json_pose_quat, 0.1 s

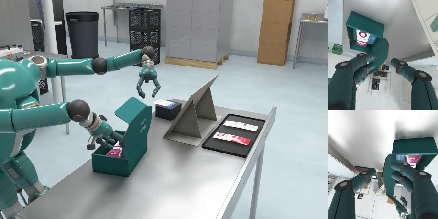R 671 -258 204, 31 57 -76, -95 24 -20, 30, tips 0 -24 145, 12 23 146, -12 23 147. L 671 197 242, 18 -68 -71, 95 31 -6, 30, tips 0 24 145, 12 -23 146, -12 -23 147. Base. Camera 1084 -1325 797, -20 91 -37, 98 22 1
{"right": {"position": [0.671, -0.258, 0.204], "rotation": [0.321, -0.601, 0.721, 0.131], "gripper": 0.030, "thumb": [0.000, -0.024, 0.145], "index": [0.012, 0.023, 0.146], "middle": [-0.012, 0.023, 0.147]}, "left": {"position": [0.671, 0.197, 0.242], "rotation": [0.292, 0.534, 0.754, -0.246], "gripper": 0.030, "thumb": [0.000, 0.024, 0.145], "index": [0.012, -0.023, 0.146], "middle": [-0.012, -0.023, 0.147]}, "base": [0.000, 0.000, 0.000]}

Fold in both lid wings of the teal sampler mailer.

{"right": {"position": [0.672, -0.258, 0.203]}, "left": {"position": [0.696, 0.174, 0.217], "rotation": [0.305, 0.621, 0.698, -0.184], "middle": [-0.012, -0.024, 0.146]}}
